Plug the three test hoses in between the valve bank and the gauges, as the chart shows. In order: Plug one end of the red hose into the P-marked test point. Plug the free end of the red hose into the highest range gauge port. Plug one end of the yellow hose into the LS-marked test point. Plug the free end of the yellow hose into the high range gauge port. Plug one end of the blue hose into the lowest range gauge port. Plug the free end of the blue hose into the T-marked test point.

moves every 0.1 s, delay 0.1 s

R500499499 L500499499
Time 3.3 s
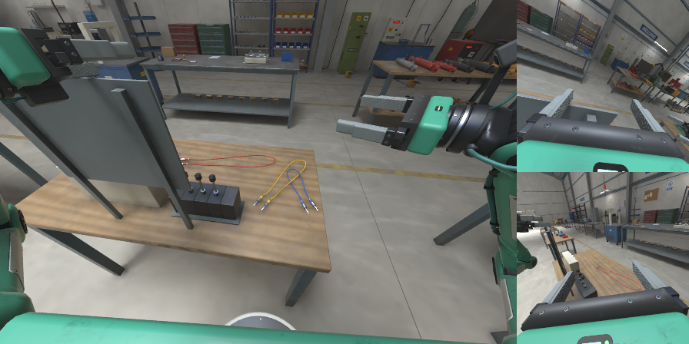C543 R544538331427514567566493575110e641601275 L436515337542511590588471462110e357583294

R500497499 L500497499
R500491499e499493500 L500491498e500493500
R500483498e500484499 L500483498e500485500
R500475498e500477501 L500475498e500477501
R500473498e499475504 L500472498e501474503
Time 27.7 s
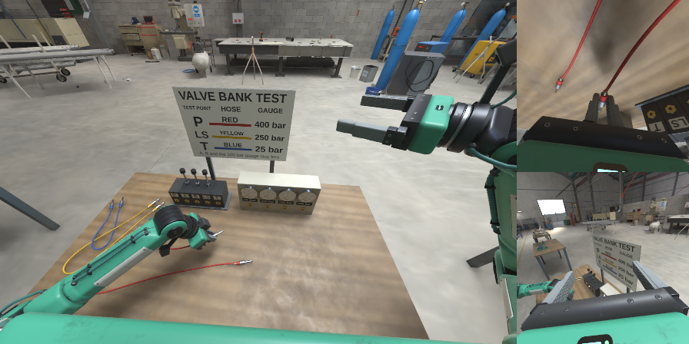C543 R544537331427514566566493575110e641600275 L452657331531591528440496580015e365627257

L459500514501481502500e489491484
L459500514502481502500
L459500515501480502500
L459500516501480502500
L459499517501481502500
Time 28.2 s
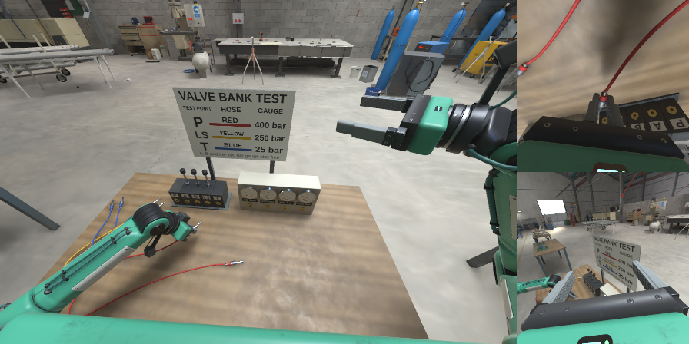C543 R544538331427514566566493575110e641601275 L431658339518591538417493555015e360623250

L460499517501481502500
L461499517501481502500
L461500519501481502500
L462501521500481502500
L465504522500482502500
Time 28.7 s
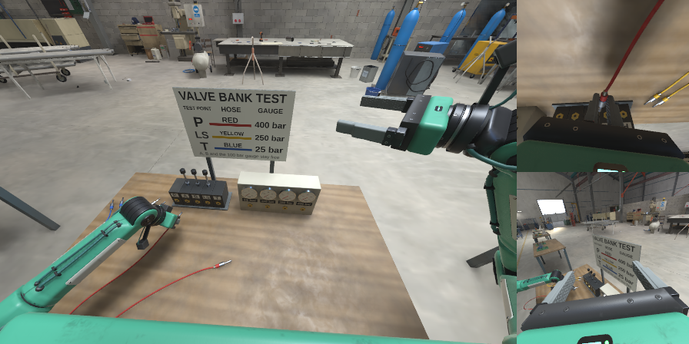C543 R544537331427514567566493575110e641601275 L412658348503591542404491527015e358621248

L472511522500486502500
L479517520501490502500
L488517516501494501500
L495514510
L499507505
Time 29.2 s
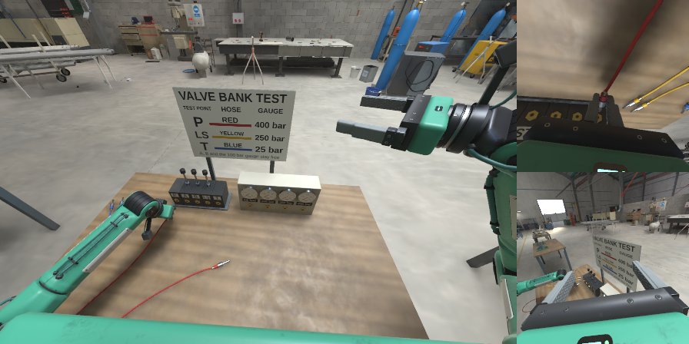C543 R544537331427514567566493575110e641600275 L401666359493590542401489507015e363626253

hold
hold
hold
hold
L501498505
L501496510
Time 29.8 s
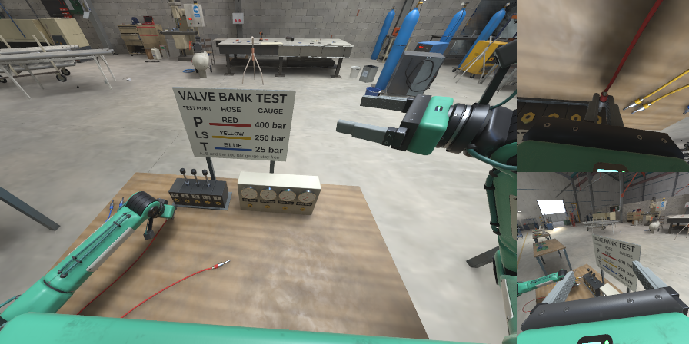C543 R544537331427514567566493575110e641600275 L401666360493590542401489507015e364626254

L502495513
L502496513
L502497512
L501498510
L501499511
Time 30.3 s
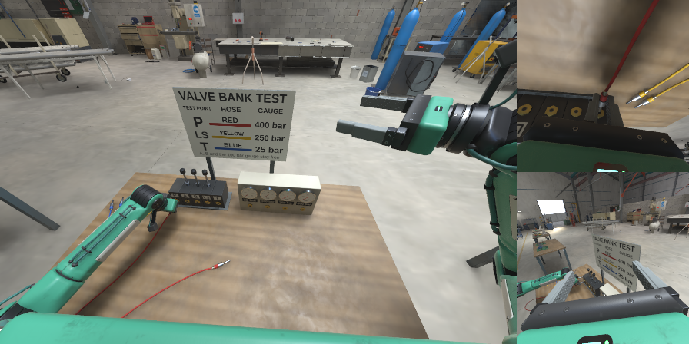C543 R544538331427514567566493575110e641600275 L402665367493590542401489507015e366628260

L501499513
L501499515
L502499516
L501499515
L501499515
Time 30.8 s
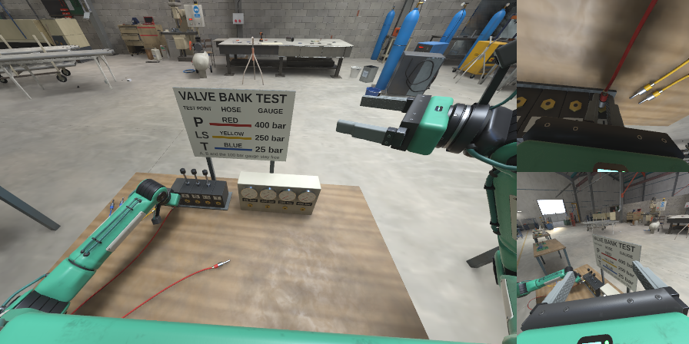C543 R544537331427514567566493575110e641601276 L402665373493591541401488507015e369629265

L501499511
hold
L500499502
L499499498
L500499497
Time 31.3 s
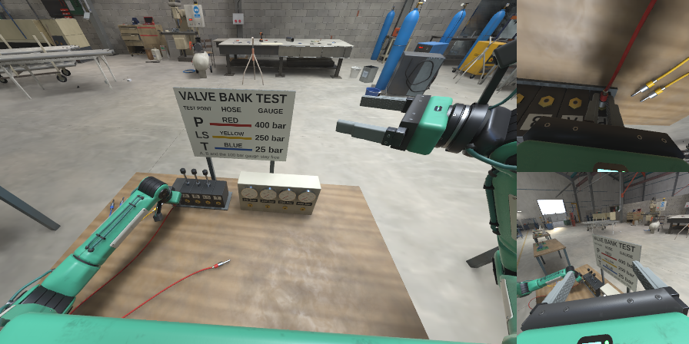C543 R544538331427514567566493575110e641601275 L402665375493591541401489508015e370629267

hold
hold
L500499498500501500514
hold
hold
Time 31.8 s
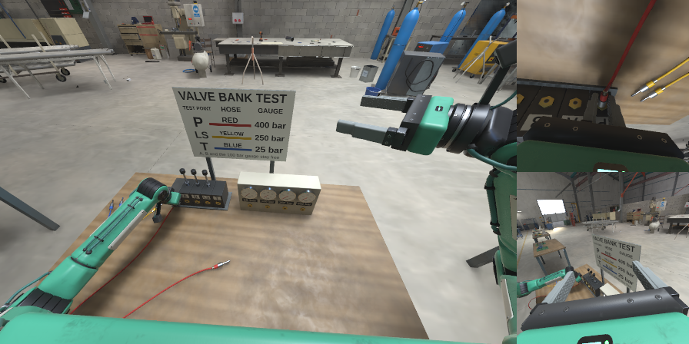C543 R544537331427514567566493575110e641600275 L402665374493591542401488508029e370629266

hold
L500497498
L501487492
L502476485500502500500
L508468477501507499500
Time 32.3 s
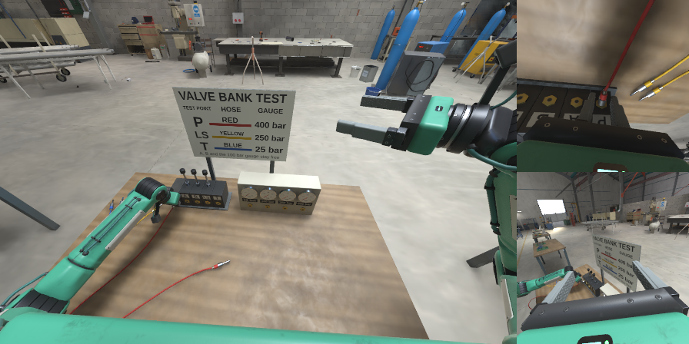C543 R544538331427514567566493575110e641600275 L403660371493590542401488509029e367627264

L515467471501513498506
L524477466501517498500
L532490464500518498500
L537498462500519497500
L538499461500520497500
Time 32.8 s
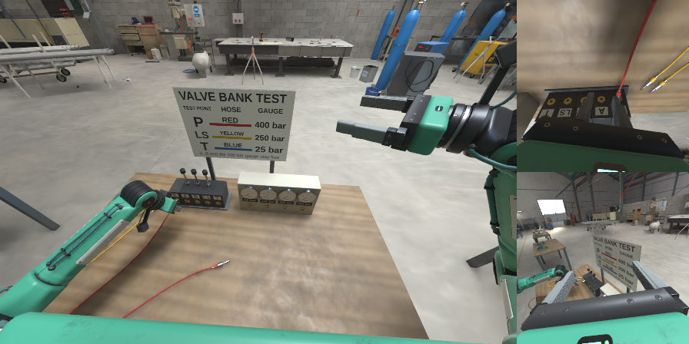C543 R544537331427514566566493575110e641601275 L416651354508590543407491536035e360622255

L538499460500520497500
L538499460500519497500
L538499460500519497500
L538500460500520497500
L538501460499520497500e501503493
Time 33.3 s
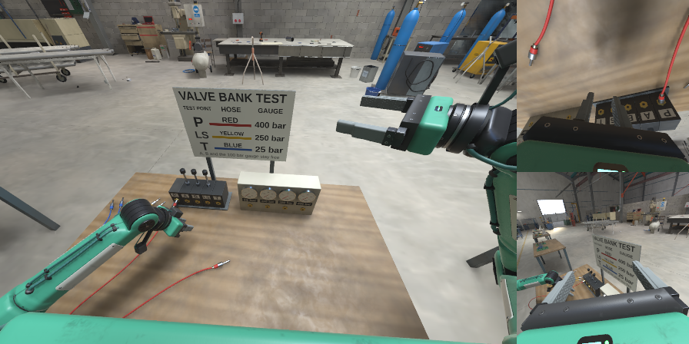C543 R544537331427514566566493575110e641601275 L435651334526589537425495566035e356619248

L538504460499520497500
L538511461499519497500
L537518462499519497500
L533523465499518498500
L526524471499516498500
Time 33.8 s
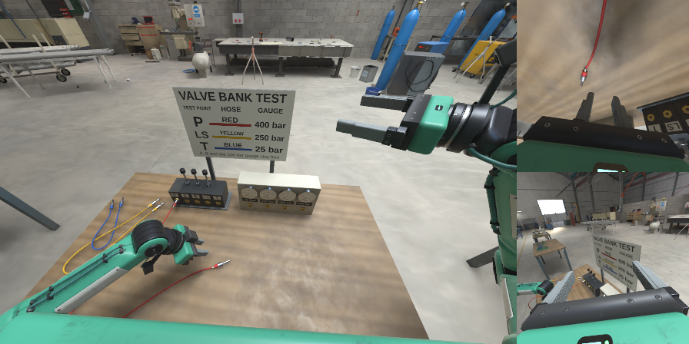C543 R544537331427514567566493575110e641600275 L452657316540588526449498586035e358622245

L518520480499511498500
L511514488499507499500
L505507494
hold
hold
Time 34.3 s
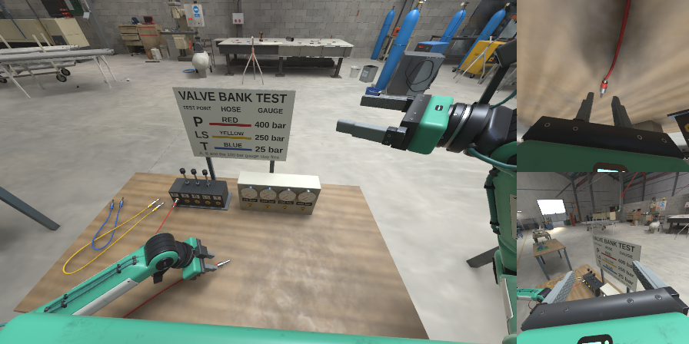C543 R544537331427514567566493575110e641600275 L459665309544588518462500593035e361625243

L500499499
L501501499
L504509501501500499500
L507518503
L507522502500500499500
L504519501
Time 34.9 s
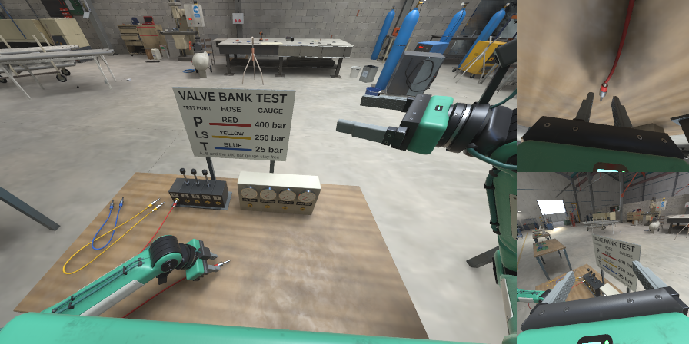C543 R544537331427514567566493575110e641600275 L462671310545587519462500593035e363628242

L501513499
L500507499
hold
hold
L500499499501500500466
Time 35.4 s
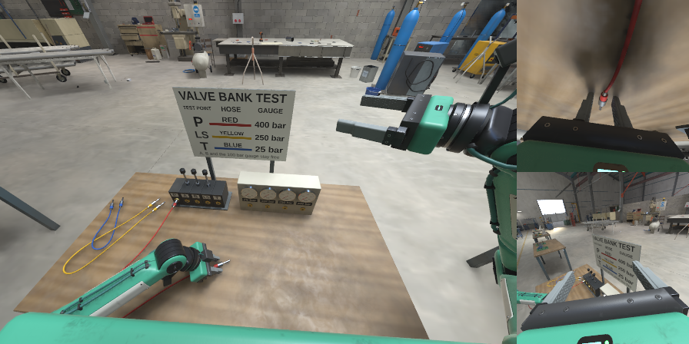C543 R544537331427514567566493575110e641600275 L462675310545587518462500593035e364629241

hold
L499500499500500500500
hold
L499498500
L499490499
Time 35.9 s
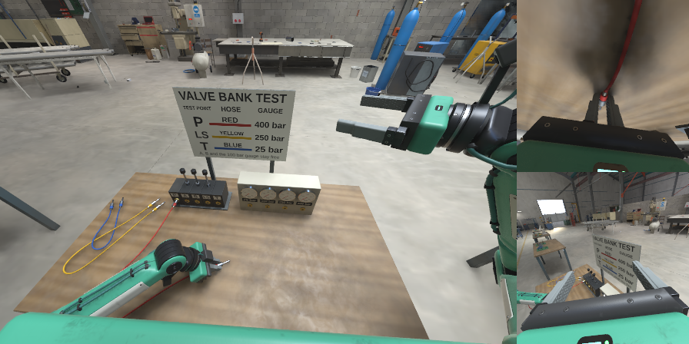C543 R544537331427514567566493575110e641600275 L462675310545587519462500593015e364629241

L498480498e497497502
L497472498
L497472498
L498481499
L499493499
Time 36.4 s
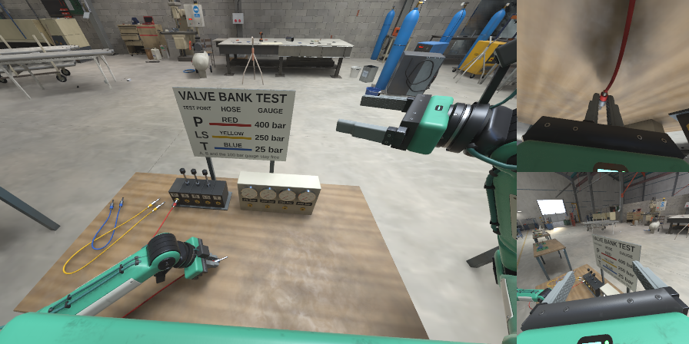C543 R544537331427514567566493575110e641600275 L461664309545587519462500593015e362627243

hold
hold
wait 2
Le495494506
Le490487512
Le489484515
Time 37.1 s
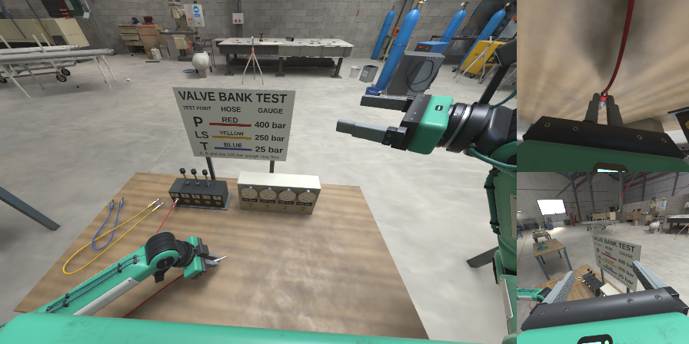C543 R544537331427514567566493575110e641600275 L461664309545587519462500592015e360624246

L503494500500498500500
L509486502499495499500
L520480505498491499500
L530478509498487499500
L540482512498484499500
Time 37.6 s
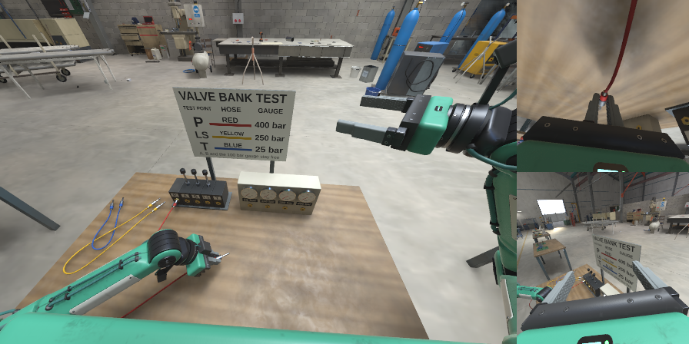C543 R544537331427514567566493575110e641601275 L466658311544587521454502589015e366630252

L546490515497483499500
L550497516497483498500
L550499516498483498500
L549499516498482498500
L549499516498482498500
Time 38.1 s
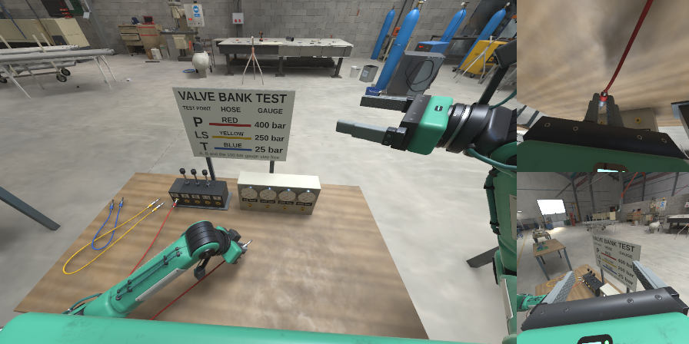C543 R544538331427514567566493575110e640600275 L491655319539587530429508570015e399649263

L549499517498483497500
L548499517499483497500
L548498518499483497500
L547499518499483497500
L547499520499483497500
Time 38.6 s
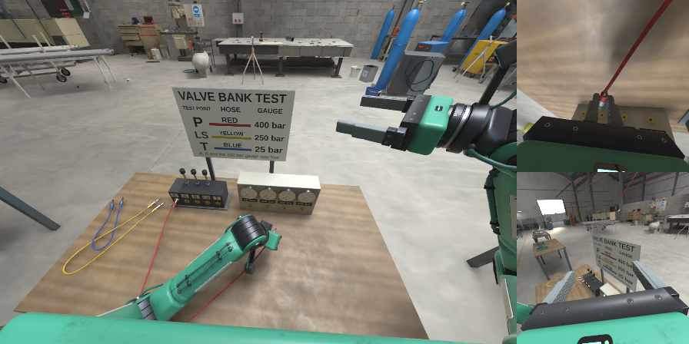C543 R544538331427514567566493575110e640600275 L516655328532587538412513545015e431655269

L546499521499483497500
L545501522500483497500
L544505523500483497500e545490513
L538512523500486497500e529487521
L530519524500490497500e516487524
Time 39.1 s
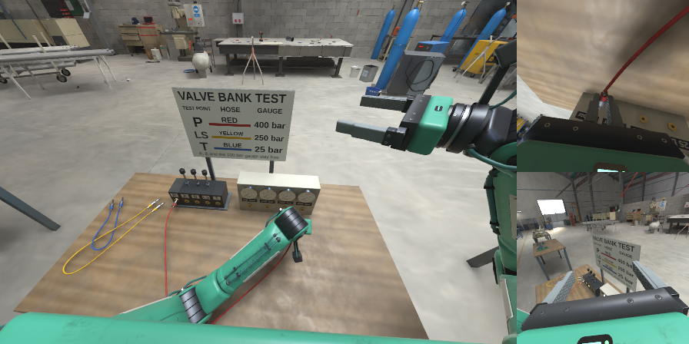C543 R544537331427513567566493575110e640600276 L540656340524586545403518516015e456650276

L518520520500494498500e504489522
L508517514e498492517
L501510508
hold
hold
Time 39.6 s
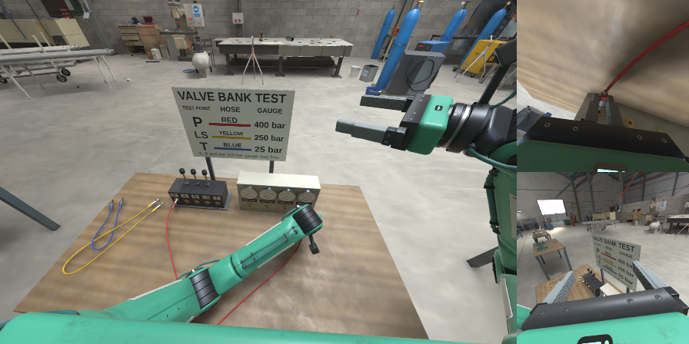C543 R544537331427514567566493575110e640600275 L548664348522586547402520508015e457647282

L499499499
hold
L500500504
L500501510
L500500513
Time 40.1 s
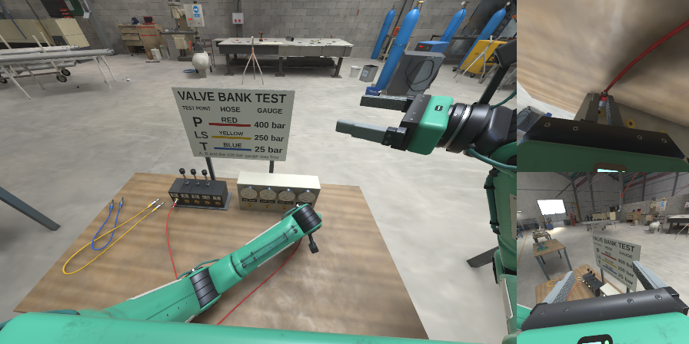C543 R544537331427514567566493575110e640600275 L548665350522586547402520508015e457646283

L500499511
L500499511
L501499512
L501499514
L501499515
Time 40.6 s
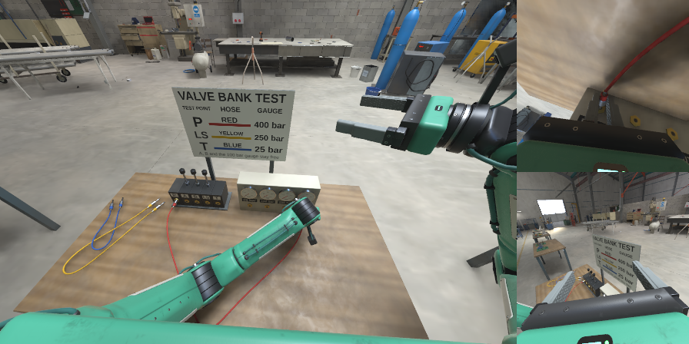C543 R544537331427513567566493575110e640600275 L548665357522586547402520508015e459644286

L501499516
L501499515
L500499513
hold
L500499503
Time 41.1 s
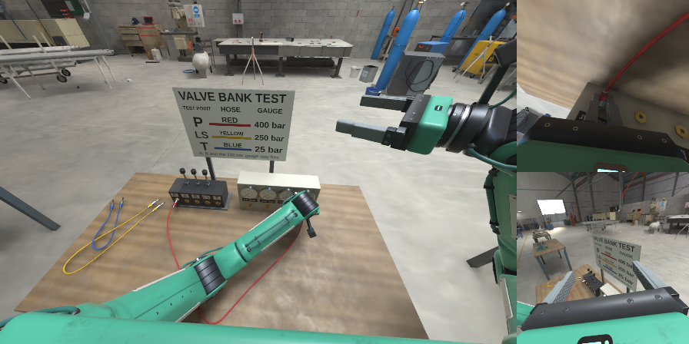C543 R544537331427513567566493575110e640600276 L549665361522586545402520508015e460642289

L499499499502499499500
L499499497
hold
hold
L499499498500500500515
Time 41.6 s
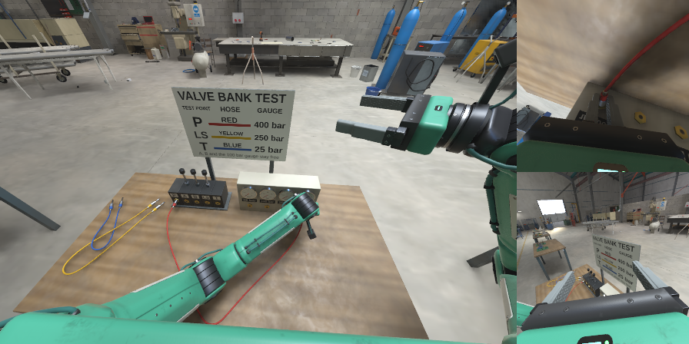C543 R544537331427514566566493575110e640600275 L549665360522586547402521508015e460643287

L499499498500500500514
hold
L498491495
L495479489
L487469487500501501500e492500505
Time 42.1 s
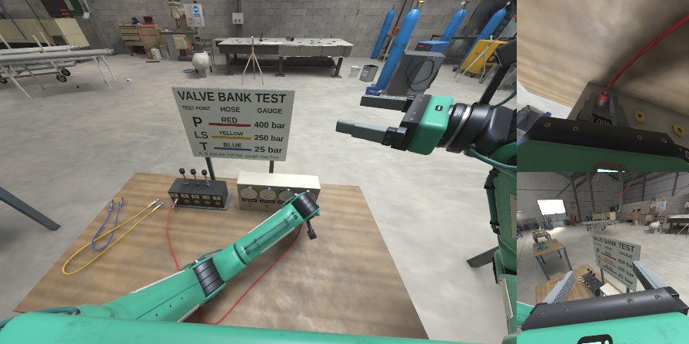C543 R544537331427514567566493575110e640600275 L548663359522586547402521508029e460643287

L477466489500503501506e485499508
L465474495500504501500
L455487500500504502500
L448497504500504502500
L445499505499505502500
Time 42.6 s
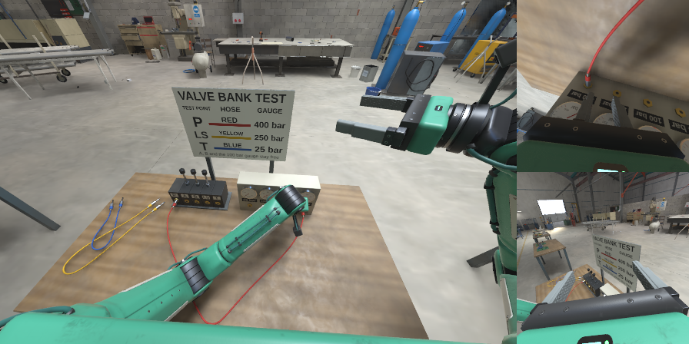C543 R544537331427513566566493575110e640600275 L530651357523586546403518514035e445645289

L445499505499505502500
L445500504500505502500e454500499
L445500504500504502500e453498497
L445499505500504502500e454497496
L446499505500504502500
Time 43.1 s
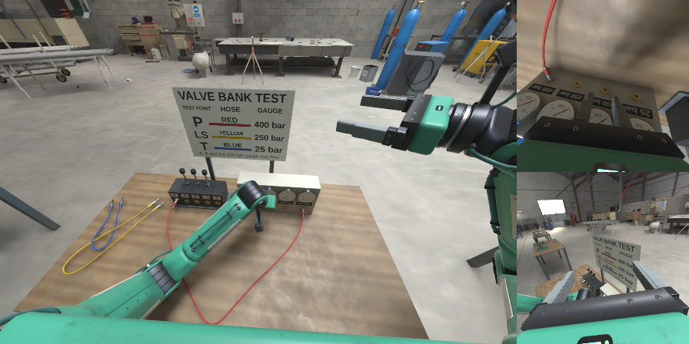C543 R544537331427513566566493575110e640600275 L502651359524587543404515522035e421645287

L445500504500505502500
L445500504500505502500
L445500504500505502500
L445500504500504502500
L445500504500504502500
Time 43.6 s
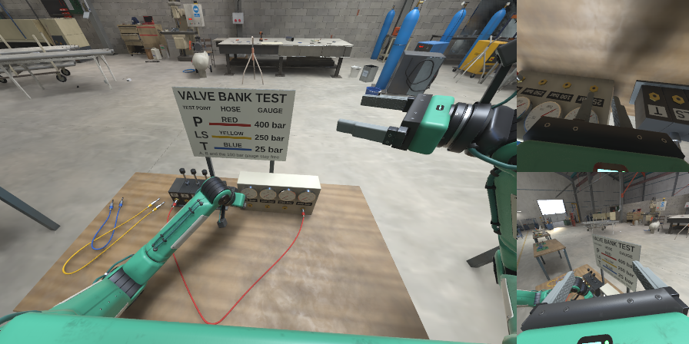C543 R544537331427513566566493575110e641600275 L474651362524588541405512530035e398641281

L446499505500504502500
L445499505500504502500
L445500504500505502500
L446500504500505502500
L446500504500504502500
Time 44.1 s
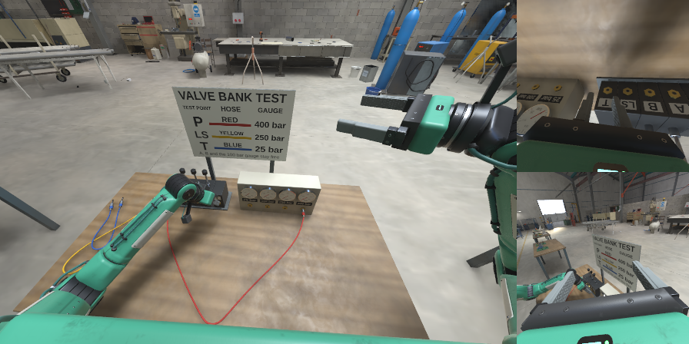C543 R544537331427514566566493575110e641600275 L448651365524588540408509538035e382635275

L446499505501504502500
L446500504501505502500
L446499504500505502500
L446499504500504502500
L446499504501504502500
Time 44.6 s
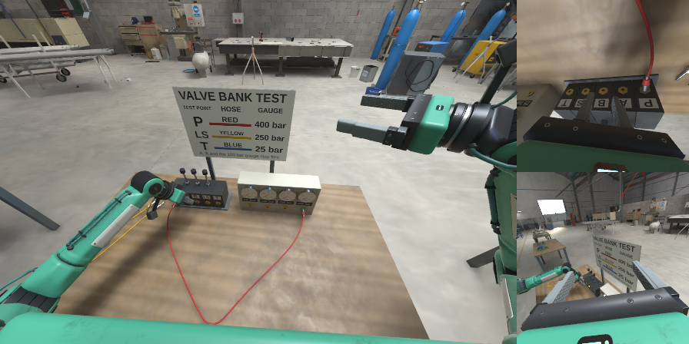C543 R544537331427514566566493575110e641600275 L418651368525589538411505546035e363621265

L446501504501504502500
L446503504501504502500
L446509504500505501500
L447517504500505502500
L452522503501504502500
